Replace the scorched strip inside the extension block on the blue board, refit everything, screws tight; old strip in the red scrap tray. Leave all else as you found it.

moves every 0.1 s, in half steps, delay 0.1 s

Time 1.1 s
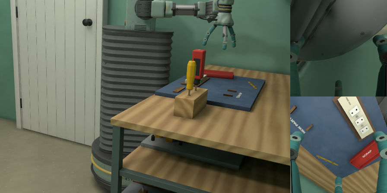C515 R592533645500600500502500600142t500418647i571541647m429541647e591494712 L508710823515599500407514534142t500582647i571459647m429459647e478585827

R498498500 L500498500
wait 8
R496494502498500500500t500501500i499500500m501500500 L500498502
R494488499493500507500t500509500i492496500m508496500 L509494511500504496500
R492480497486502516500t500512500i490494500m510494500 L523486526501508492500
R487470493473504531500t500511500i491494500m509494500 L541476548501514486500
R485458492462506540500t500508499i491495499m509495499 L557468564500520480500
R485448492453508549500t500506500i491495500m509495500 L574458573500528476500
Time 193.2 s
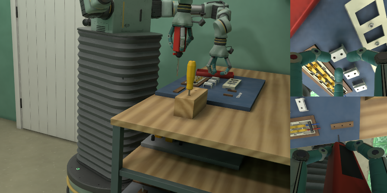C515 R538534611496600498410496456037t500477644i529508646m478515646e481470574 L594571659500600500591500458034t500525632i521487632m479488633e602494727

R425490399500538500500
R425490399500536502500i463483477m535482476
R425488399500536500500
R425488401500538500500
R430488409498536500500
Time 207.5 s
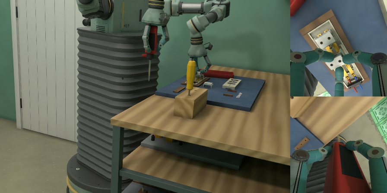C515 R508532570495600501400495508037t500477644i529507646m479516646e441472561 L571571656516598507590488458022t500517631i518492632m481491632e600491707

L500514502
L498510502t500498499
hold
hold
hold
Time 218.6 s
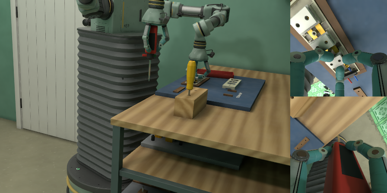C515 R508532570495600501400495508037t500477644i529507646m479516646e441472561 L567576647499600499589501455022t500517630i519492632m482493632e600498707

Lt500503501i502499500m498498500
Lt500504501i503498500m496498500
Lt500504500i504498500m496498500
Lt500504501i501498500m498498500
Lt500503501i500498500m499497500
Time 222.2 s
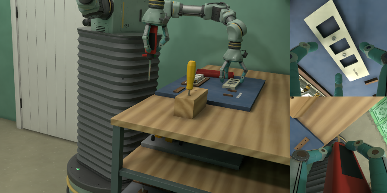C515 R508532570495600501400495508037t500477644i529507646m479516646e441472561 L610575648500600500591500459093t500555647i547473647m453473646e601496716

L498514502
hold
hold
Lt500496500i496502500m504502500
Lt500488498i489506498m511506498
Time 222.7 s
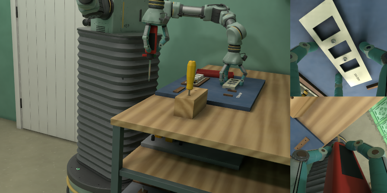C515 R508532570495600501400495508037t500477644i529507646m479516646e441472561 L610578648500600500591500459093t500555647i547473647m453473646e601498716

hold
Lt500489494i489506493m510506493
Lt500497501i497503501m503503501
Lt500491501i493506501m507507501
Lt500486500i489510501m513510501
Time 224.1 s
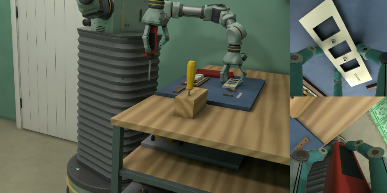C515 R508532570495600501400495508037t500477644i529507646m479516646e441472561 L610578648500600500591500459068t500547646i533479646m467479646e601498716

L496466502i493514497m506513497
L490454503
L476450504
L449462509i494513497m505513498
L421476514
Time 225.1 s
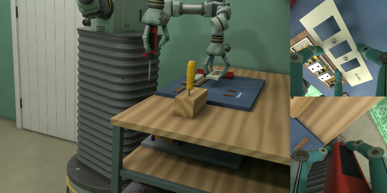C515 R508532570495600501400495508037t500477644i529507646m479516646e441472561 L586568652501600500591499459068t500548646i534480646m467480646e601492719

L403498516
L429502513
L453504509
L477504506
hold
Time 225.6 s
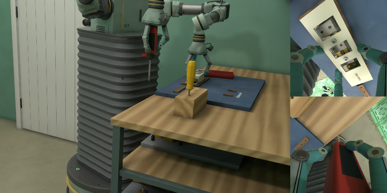C515 R508532570495600501400495508037t500477644i529507646m479516646e441472561 L567569654501600500591499459068t500548646i534480646m467480646e601494714

hold
hold
L500508502
L498518504500502498500
L498522504
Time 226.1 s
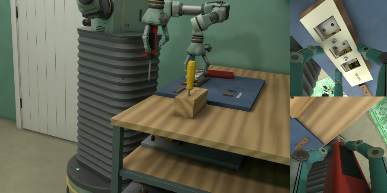C515 R508532570495600501400495508037t500477644i529507646m479516646e441472561 L565570655500600500591500459068t500548646i534480646m467480646e601495713

L498518502
hold
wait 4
L498498504
hold
L498500504
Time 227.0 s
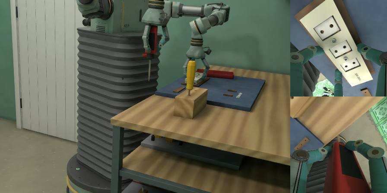C515 R508532570495600501400495508037t500477644i529507646m479516646e441472561 L565574655501600500591499458068t500548646i534480646m467480646e601497713

L498502502
L498504502
L498504502
L498502502
Lt500486498i496510498m504509498
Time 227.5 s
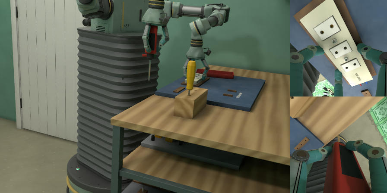C515 R508532570495600501400495508037t500477644i529507646m479516646e441472561 L565575655501600500591499458068t500548646i534480646m467480646e601498713

Lt500495500i499503500m501503500
Lt500501500i501500500m499500500
Lt500502500i502499501m498499501
Lt500503500i503499501m497499501
L500498502t500503500i504498501m496498501
Lt500506500i511495500m489494500
Lt500503500
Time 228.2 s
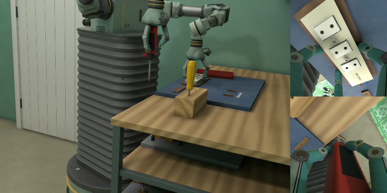C515 R508532570495600501400495508037t500477644i529507646m479516646e441472561 L565575655501600500591499458075t500553647i536478647m464479647e601498713

Lt500501500i508496499m492496499
Lt500499500m495498500
L498494502
L498480502i501499500
L498464502
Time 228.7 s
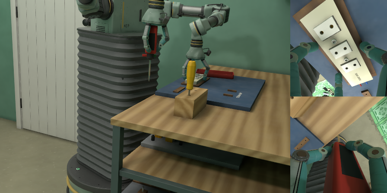C515 R508532570495600501400495508037t500477644i529507646m479516646e441472561 L565575655501600500591499458093t500556647i547473647m453473647e601498713

L498456502
L498458502i501500500
L500472502
L500486502
hold
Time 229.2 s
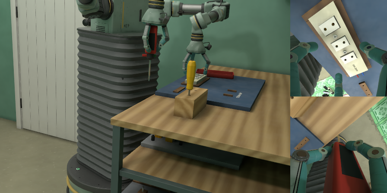C515 R508532570495600501400495508037t500477644i529507646m479516646e441472561 L565567655501600500591499458094t500555647i547473647m453473647e601493714

hold
R508496515500498500500i463483477m535481476 L510496515
R519498530500494500500 L523494530
R536498555500488500500 L544490554
R548500575500484500500 L562488572
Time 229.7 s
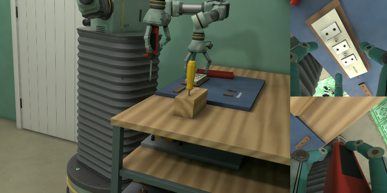C515 R510532573495600501400495506037t500478644i529507646m479516646e443472561 L568567658501600500591499458094t500555647i547473647m453473647e601493717

R560500592500482500500 L575486587
R565502600500480500500 L582486594e492482619
R569500601500480500500 L584484596
R567502602500478500500 L584484596500498500500
R567500602500478500500 L582482596
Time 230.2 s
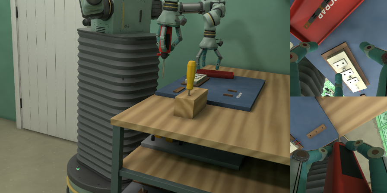C515 R525533593495600500401495491037t500478644i529507646m479516646e461472565 L586564678501600500591499458094t500555647i547473647m453473647e601490742

R567502602500478498500 L582482594
R567504602500480498500 L576484589
R567504600500480498500 L569486579
R567502600500478500500 L551488561502500500500
R565502600500478500500 L534492541
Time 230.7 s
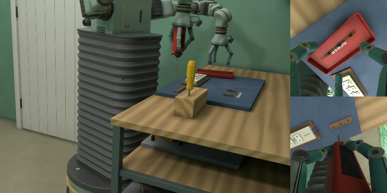C515 R541535617495600499404495474037t500478644i529507646m479516646e484472576 L604561698500600499591500459094t500555647i548473647m453473647e594491766

R565502600502478500500 L516492520
R565502600502480498500
R565502600500478498500
R565502600500478498500 L496498500500500500500
R565502600500478500500
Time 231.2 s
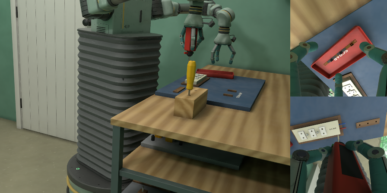C515 R555536637495600498409495459037t500478644i529507646m479516646e504472593 L607560702500600500591500459094t500555647i548473647m453473647e592491770

R564502598500480498500 L498498500
R560500592500480498500
R552500579500482498500
R536504557
R520510534500494498500
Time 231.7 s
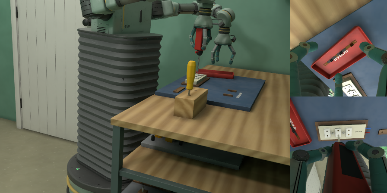C515 R571538661495600497417494444037t500478644i529507646m479516646e518473616 L608561702500600500591500459094t500555647i548473647m453473647e592491770

R508508515
hold
hold
L496496500
hold
hold
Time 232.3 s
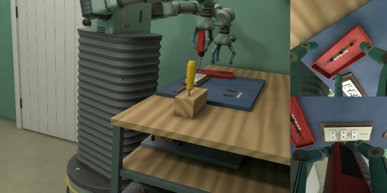C515 R573540664496600497418495443037t500478644i529507646m479516646e520475621 L607561702500600500591500459094t500555647i548473647m453473647e592491770

hold
R494496499
R494494497 L496496498
hold
R496494498
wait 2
R494498501500498500500
R492502503
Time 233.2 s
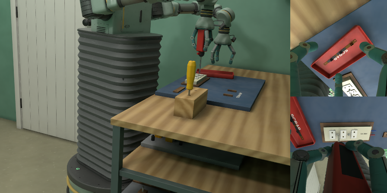C515 R573539663496600497418495443037t500478644i529507646m479516646e520475621 L607560702500600500591500459094t500555647i548473647m453473647e592491770

R490506503
R492508503
R494510501
R496512500
R494512501
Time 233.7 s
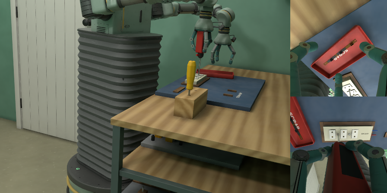C515 R572542664496600497419495442037t500477644i529507646m479516646e520476620 L607560702500600500591500459094t500555647i548473647m453473647e592491770

R494514499
R496514498500500502500
hold
hold
hold
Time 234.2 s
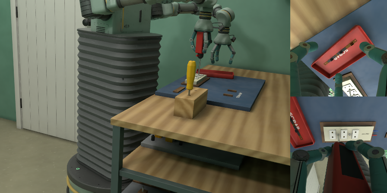C515 R572542664496600497419496442037t500478644i530507645m479516646e520477620 L607560702500600500591500459094t500555647i548473647m453473647e592491770

hold
hold
hold
R494512499
R494514499
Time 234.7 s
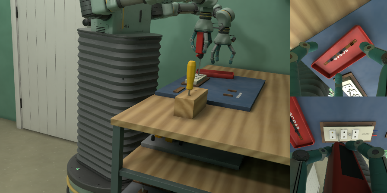C515 R572542664496600498419495442037t500478644i530507645m479516646e520477620 L607560702500600500591500459094t500555647i548473647m453473647e592491770

Ri462484477m534480476
hold
hold
hold
hold
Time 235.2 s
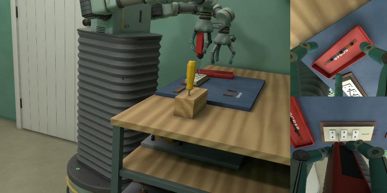C515 R572543664496600498419496442037t500478644i530507645m479516646e520477620 L607560702500600500591500459094t500555647i548473647m453473647e592491770

hold
R496514498
hold
hold
hold
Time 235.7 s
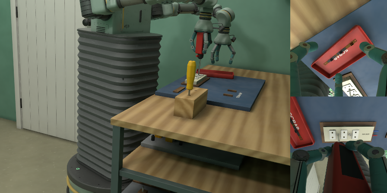C515 R572543664496600498419496442037t500478644i530507646m479516646e520477620 L607560702500600500591500459094t500555647i548473647m453473647e592491770

hold
hold
R494514499
R494514499i461485477m533479476
Rt500523487i459488477m531476476
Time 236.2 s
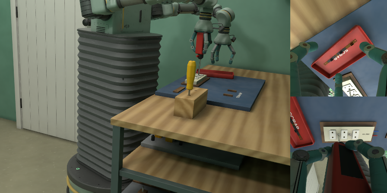C515 R572543664496600497419495441037t500478644i530506645m480517646e521477620 L607560702500600500591500459094t500555647i548473647m453473647e592491770

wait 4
R496512498
hold
R496514498
hold
hold
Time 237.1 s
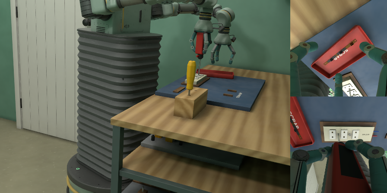C515 R572543664496600497420495441037t500478644i530506645m480517646e520477620 L607560702500600500591500459094t500555647i548473647m453473647e592491770

R496508496500488502500
R494504497500472502500
R494498497500458500500
R492494497498458500500
R494494497498470500500
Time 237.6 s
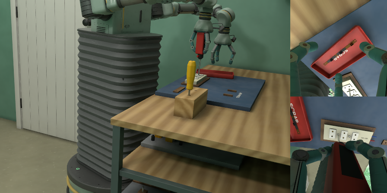C515 R572543664496600497429495430037t500477644i530507646m479515646e520476620 L607560702500600500591500459094t500555647i548473647m453473647e592491770

R494494499t500524487i461486477m533480476
hold
hold
R496494498500506500500
R496494500500512500500
R496492500498512502500
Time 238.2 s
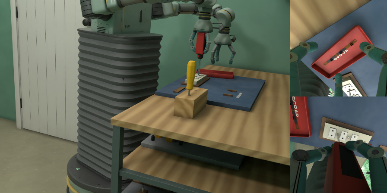C515 R572543664497600497438496422037t500477644i529507646m479515646e520475620 L607560702500600500591500459094t500555647i548473647m453473647e592491770

R496490500i461485477m534481476
R496488500
R496486500
hold
hold
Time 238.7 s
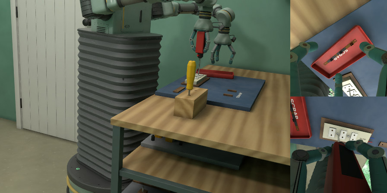C515 R572542663496600496434494425037t500477644i530507646m479516646e520475621 L607560702500600500591500459094t500555647i548473647m453473647e592491770

hold
R496492500
R496488498i462484477m534481476
R493488489500506498500
R488490477500514498500
R482494464502524500500
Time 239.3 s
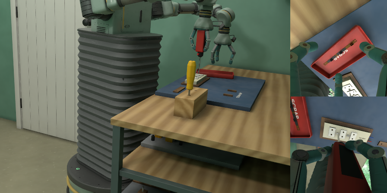C515 R572540663496600496434494426037t500477644i530506646m479516646e520474620 L607560702500600500591500459094t500555647i548473647m453473647e592491770

R477494456502530500500
R480496458500528500500
R483494470500520500500
R490496485500512502500i462484477m534482476
hold
